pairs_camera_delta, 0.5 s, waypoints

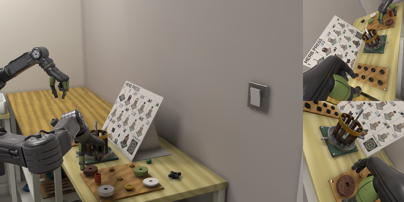R -232 234 1379, 0 97 24, 49 -21 85, 77, tips 15 0 125, 24 93 126, 6 92 125, -10 40 66, -21 39 60. L -439 -25 1733, 0 97 24, -95 -8 31, 12, tips 15 -28 124, 15 -66 126, 7 -43 74, -10 -40 66, -21 -39 60. Base. Camera 614, 0 -97 -24

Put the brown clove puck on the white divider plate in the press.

R: position x=+1 y=+15 z=+3 rotation rx=-0.1 ry=-0.6 rz=+0.4 grip=-6 thumb thumb_x=+0 thumb_y=+3 thumb_z=+0 index index_x=+0 index_y=-3 index_z=+0 middle middle_x=+0 middle_y=-5 middle_z=+0 ring ring_x=+0 ring_y=+0 ring_z=+0 little little_x=+0 little_y=+0 little_z=-1 | L: position x=+0 y=+0 z=+0 grip=-1 thumb thumb_x=+0 thumb_y=+0 thumb_z=+0 index index_x=+0 index_y=+0 index_z=+0 middle middle_x=+0 middle_y=+0 middle_z=+0 ring ring_x=+0 ring_y=+0 ring_z=+0 little little_x=+0 little_y=+0 little_z=+0
